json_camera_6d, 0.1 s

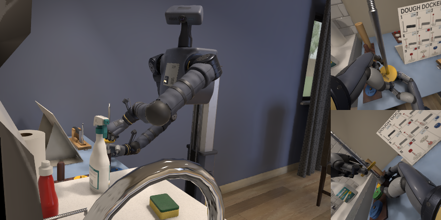R -285 220 1343, -5 20 -98, -97 -22 0, 22, tips 15 28 124, 21 65 126, 6 66 126, -11 63 122, -28 61 109. L -281 146 1321, -36 78 51, 77 -6 63, 38, tips 16 -10 124, 16 -80 125, 6 -45 63, -10 -43 56, -22 -42 51. Base. Camera 535, 7 -98 -17
{"right": {"position": [-0.285, 0.220, 1.343], "rotation": [0.219, -0.954, -0.203, -0.975, -0.224, 0.002], "gripper": 0.022, "thumb": [0.015, 0.028, 0.124], "index": [0.021, 0.065, 0.126], "middle": [0.006, 0.066, 0.126], "ring": [-0.011, 0.063, 0.122], "little": [-0.028, 0.061, 0.109]}, "left": {"position": [-0.281, 0.146, 1.321], "rotation": [-0.525, -0.620, 0.583, 0.773, -0.061, 0.631], "gripper": 0.038, "thumb": [0.016, -0.010, 0.124], "index": [0.016, -0.080, 0.125], "middle": [0.006, -0.045, 0.063], "ring": [-0.010, -0.043, 0.056], "little": [-0.022, -0.042, 0.051]}, "base": [0.000, 0.000, 0.000]}

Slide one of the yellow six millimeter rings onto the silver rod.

{"right": {"position": [-0.285, 0.225, 1.345], "rotation": [0.212, -0.954, -0.212, -0.976, -0.217, 0.002], "gripper": 0.007, "thumb": [0.014, 0.058, 0.112], "index": [0.020, 0.046, 0.119], "middle": [0.006, 0.059, 0.124], "ring": [-0.011, 0.059, 0.120], "little": [-0.028, 0.061, 0.109]}, "left": {"position": [-0.283, 0.170, 1.325], "rotation": [-0.526, -0.620, 0.583, 0.773, -0.062, 0.631], "gripper": 0.023, "thumb": [0.016, -0.029, 0.122], "index": [0.017, -0.062, 0.122], "middle": [0.006, -0.045, 0.063], "ring": [-0.010, -0.044, 0.055], "little": [-0.021, -0.041, 0.051]}, "base": [0.000, 0.000, 0.000]}
